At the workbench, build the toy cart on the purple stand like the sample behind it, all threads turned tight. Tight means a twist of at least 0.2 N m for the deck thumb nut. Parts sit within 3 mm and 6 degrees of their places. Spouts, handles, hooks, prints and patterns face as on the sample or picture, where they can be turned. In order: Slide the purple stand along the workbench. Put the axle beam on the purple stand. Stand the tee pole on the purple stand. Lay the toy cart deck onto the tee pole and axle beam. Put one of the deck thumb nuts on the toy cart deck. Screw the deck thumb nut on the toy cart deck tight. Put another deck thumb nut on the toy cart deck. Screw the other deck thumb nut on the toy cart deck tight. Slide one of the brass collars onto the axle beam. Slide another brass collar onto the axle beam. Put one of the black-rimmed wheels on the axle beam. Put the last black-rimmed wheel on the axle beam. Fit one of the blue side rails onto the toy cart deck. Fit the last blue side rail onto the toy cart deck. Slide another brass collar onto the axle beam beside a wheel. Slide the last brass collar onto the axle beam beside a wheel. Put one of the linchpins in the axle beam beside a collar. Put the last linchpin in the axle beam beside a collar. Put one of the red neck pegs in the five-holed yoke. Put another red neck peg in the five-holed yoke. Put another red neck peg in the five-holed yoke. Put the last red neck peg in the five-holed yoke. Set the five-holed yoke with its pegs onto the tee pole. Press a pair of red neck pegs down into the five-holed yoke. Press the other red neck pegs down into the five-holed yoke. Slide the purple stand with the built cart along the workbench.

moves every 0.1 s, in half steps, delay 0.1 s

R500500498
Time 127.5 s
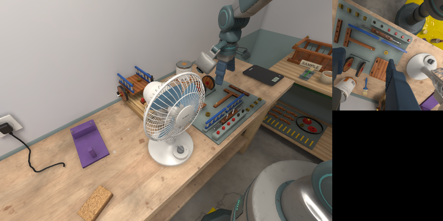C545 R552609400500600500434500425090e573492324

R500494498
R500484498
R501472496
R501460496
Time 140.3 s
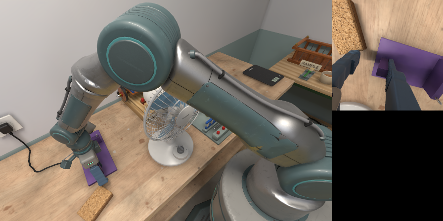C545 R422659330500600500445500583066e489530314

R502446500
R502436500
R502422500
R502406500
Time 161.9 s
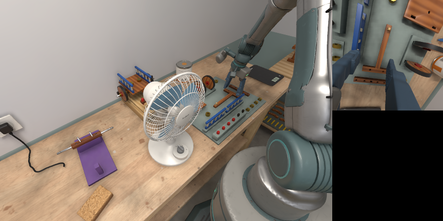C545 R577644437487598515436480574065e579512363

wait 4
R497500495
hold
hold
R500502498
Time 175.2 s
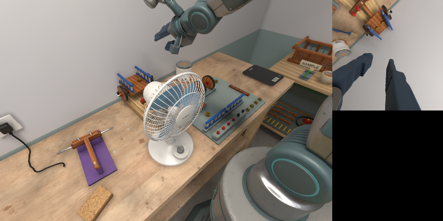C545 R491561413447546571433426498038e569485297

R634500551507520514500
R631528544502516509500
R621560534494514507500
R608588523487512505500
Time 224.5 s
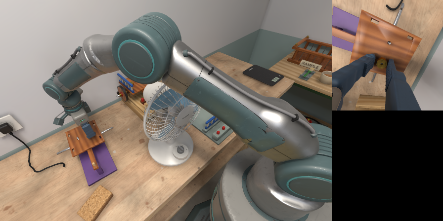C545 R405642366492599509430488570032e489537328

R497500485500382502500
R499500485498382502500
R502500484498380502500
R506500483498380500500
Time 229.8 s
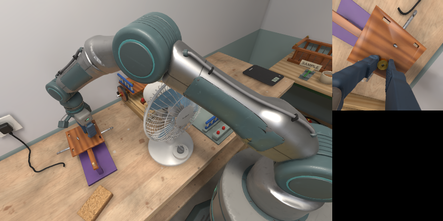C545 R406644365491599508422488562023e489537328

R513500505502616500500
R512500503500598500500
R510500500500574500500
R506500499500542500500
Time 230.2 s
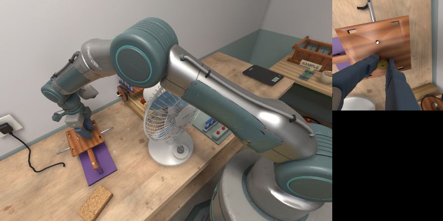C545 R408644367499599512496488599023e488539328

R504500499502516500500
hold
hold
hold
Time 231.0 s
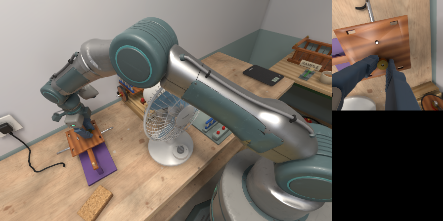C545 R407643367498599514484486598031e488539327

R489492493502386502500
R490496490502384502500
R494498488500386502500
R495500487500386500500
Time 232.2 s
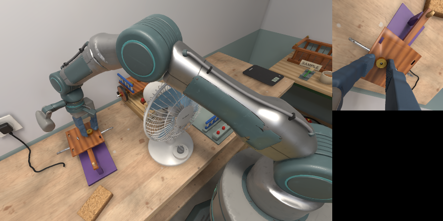C545 R406642360492599487448485416032e490539332

R519500496498384500500
R518500500498386500500
R516500502500386500500
R517502506500386500500
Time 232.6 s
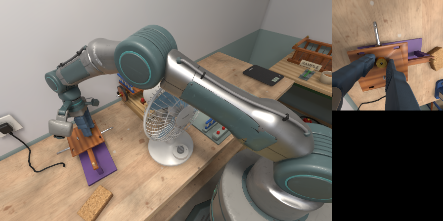C545 R409642360504599485526484405032e488544333

R515500507500386500500
R514500511500386500500
R509500512500384500500
R507500514500384500500
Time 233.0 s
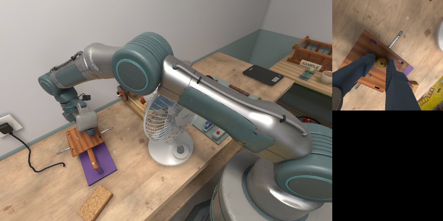C545 R412642362513599493587485453032e485547332

R505502513500386498500
R503504515500386498500
R499508514500386500500
R495508513500388502500
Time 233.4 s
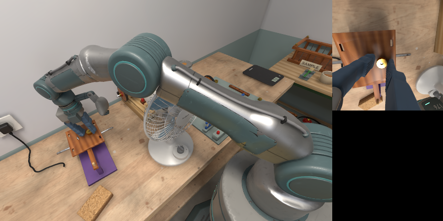C545 R412642365515599505593484532032e485546329

R494508509500406500500
R493506503502430500500
R496504499502460500500
hold
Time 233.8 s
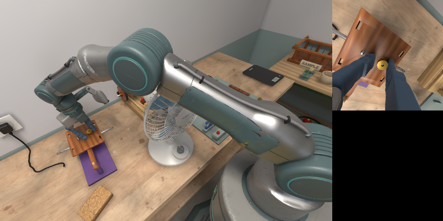C545 R410644366509599513558484580032e485543327

hold
hold
R502502498500502500468
hold
hold
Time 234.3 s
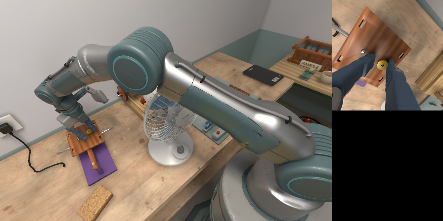C545 R410644366509599513556484581032e486543327

hold
hold
hold
R504502499500512500500
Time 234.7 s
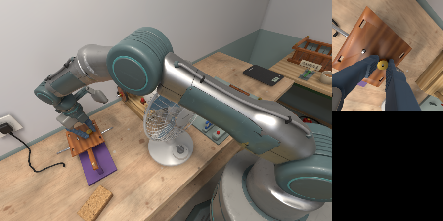C545 R410644366509599513556484581023e486543327

R507502497500536502500
R508502494500566502500
R508502492500592500500
R509502488500608500500
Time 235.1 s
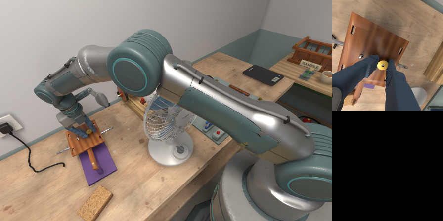C545 R411644365512599510579484559023e485544327

R507502487500614500500
R503502486500614500500
R501502486500614500500
R497502485500614500500
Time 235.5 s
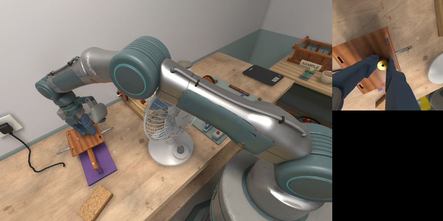C545 R411644363515599498598485484023e484548330

R495502487500614500500
R492502488500612500500
R492502492500612500500
R489502493500614500500
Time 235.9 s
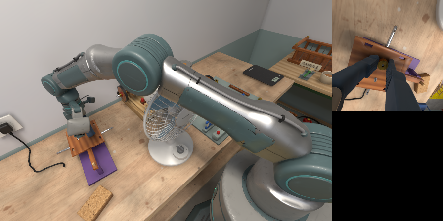C545 R410644361509599488556485418023e485548332

R489502495500614500500
R488502497500614500500
R487502501500612500500
R489502504500612500500
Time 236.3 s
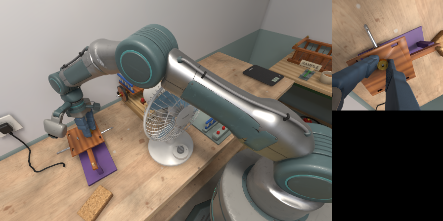C545 R408644360497599485479485403023e488543333

R490502506502612500500
R492502508502614500500
R493502511502614500500
R497502512502614500500
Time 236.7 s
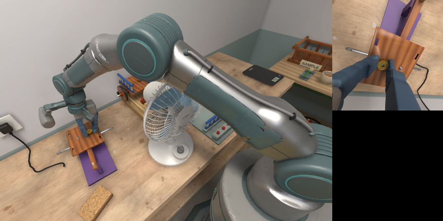C545 R405644362487599492416485448023e490538332

R499502512502614500500
R502502511500594500500
R503502507500562500500
R503502505500540500500
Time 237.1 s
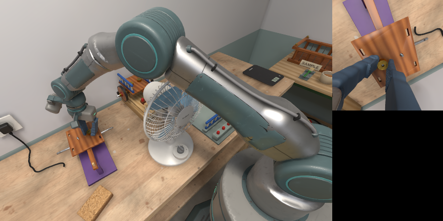C545 R405644364485599502403485516023e491535329

R503502503502534500500
R503502503500526500500
R502502500500512500500
R502502500
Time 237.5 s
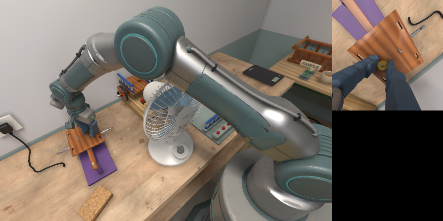C545 R405644365486599506408485536023e491535329

hold
hold
R503502503500516500500
R503502503500530500500
R505502503502538500500
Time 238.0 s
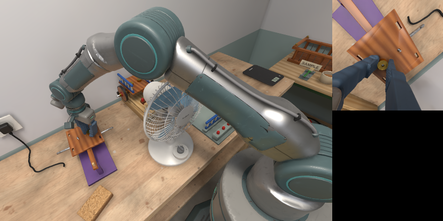C545 R405644365486599506409485537023e491535328

R505502503502536500500
R503502503500524500500
hold
hold
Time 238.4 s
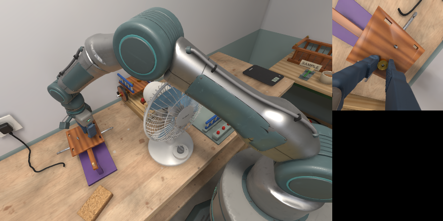C545 R405644365488599510421484560023e490535328

hold
R504502501500516500500
R505502503502530500500
R505502503502538500500
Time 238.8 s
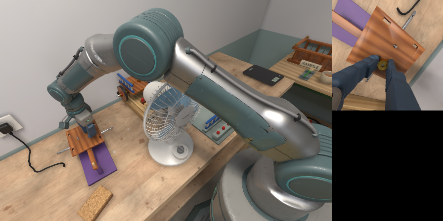C545 R405644365488599510424485563023e490535328

R505502503500536500500
R504502501500524500500
hold
hold
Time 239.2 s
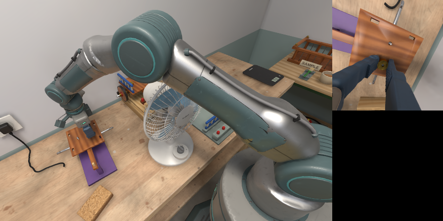C545 R406644366491599512441485579023e490536327

hold
R506502501500526500500
R507502504500552500500
R510502502502564500500
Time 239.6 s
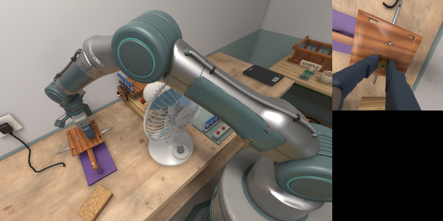C545 R406644366491599513443484581023e490536327

R510502502502560500500
R506502501500540500500
R504502501
hold
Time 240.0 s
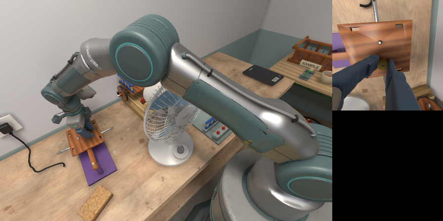C545 R407644367497599515481484597023e488537326

R502502500502500500500
hold
hold
R498500500500474500510
R494496499500444500509
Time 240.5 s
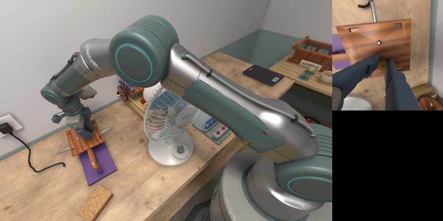C545 R408644367497599515484484598023e488538326

R492492498500412500500
R491492494500392500500
R490492490500382502500
R491494486500378502500
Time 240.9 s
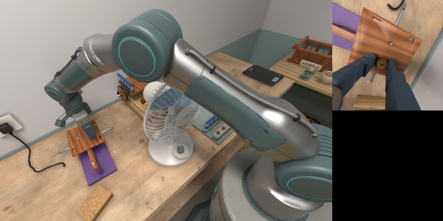C545 R405643366489599511428485567032e490535327

R495498485500378502500
R499500485500380502500
R504502484498380500500
R506504483498378500500
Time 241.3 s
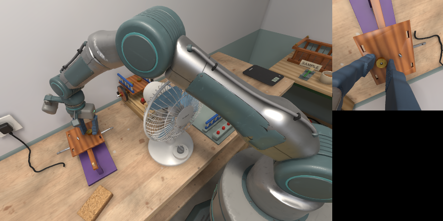C545 R404642363484599499402484489032e491535329

R509506486498378500500
R513508489498382502500
R514510493498402502500
R513508497500426502500
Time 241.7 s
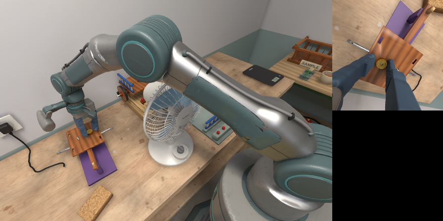C545 R406643360491599487443484420032e490539332

R509504498500458500500
hold
hold
R502502500500500500500
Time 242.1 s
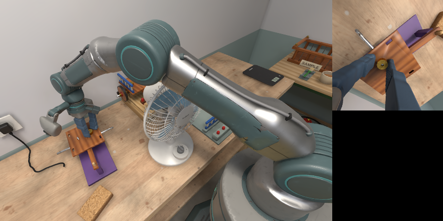C545 R407644360495599486465485408032e489541333

hold
hold
R502502500500502500468
hold
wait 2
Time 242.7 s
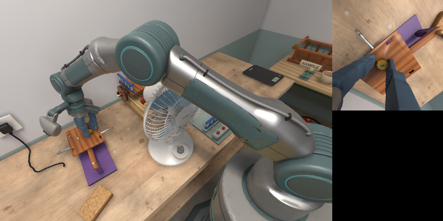C545 R407644360495599486465485408026e489542333

R502502498500504502500
R500502500500526500500
R498502502500550500500
R495502503500562500500
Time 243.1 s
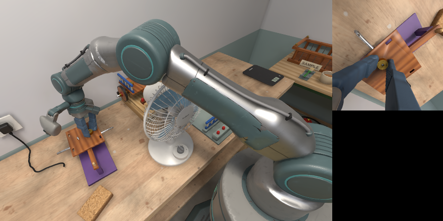C545 R407644360493599486459485410024e489541333

R497502503500560500500
R500502502500540500500
hold
hold
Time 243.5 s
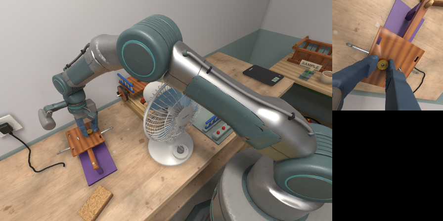C545 R406644361489599489428485433024e490539332

R502502498
R502502498500504500500
R500502500500526500500
R499502504500550500500
